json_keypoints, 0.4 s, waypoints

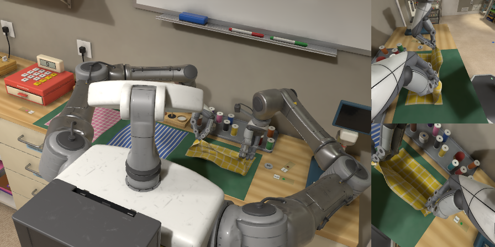R 614 -95 79, -48 0 -88, 87 17 -47, 0, tips 18 48 133, 27 55 136, 3 51 135, -12 50 131. L 617 90 92, -49 -1 -87, -25 96 13, 0, tips 19 -51 131, 25 -59 134, 10 -59 139, -11 -51 132. Base. Camera -366 -244 851, 77 30 -56, 41 -91 7
{"right": {"points": [671.5, -94.5, 184.6, 605.4, -96.3, 84.0, 622.7, -92.9, 74.6], "thumb": [18.3, 48.4, 132.8], "index": [27.1, 54.6, 135.9], "middle": [2.6, 50.8, 135.2], "ring": [-11.6, 49.8, 131.0]}, "left": {"points": [676.1, 91.5, 196.8, 614.6, 99.8, 93.6, 619.7, 80.6, 90.9], "thumb": [18.9, -51.2, 130.8], "index": [25.4, -58.8, 133.6], "middle": [9.8, -58.9, 139.0], "ring": [-11.0, -51.3, 131.5]}, "base": [0.0, 0.0, 0.000]}

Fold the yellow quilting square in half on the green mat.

{"right": {"points": [668.6, -94.9, 180.0, 590.6, -96.4, 88.2, 606.7, -93.5, 76.7], "thumb": [21.1, 77.4, 116.9], "index": [19.2, 33.7, 126.0], "middle": [5.0, 41.4, 129.1], "ring": [-11.5, 51.7, 131.5]}, "left": {"points": [673.7, 90.0, 192.1, 598.6, 98.8, 98.5, 602.9, 79.5, 95.3], "thumb": [21.4, -74.4, 118.0], "index": [21.7, -45.5, 127.4], "middle": [5.0, -40.4, 129.6], "ring": [-11.0, -51.2, 131.5]}}
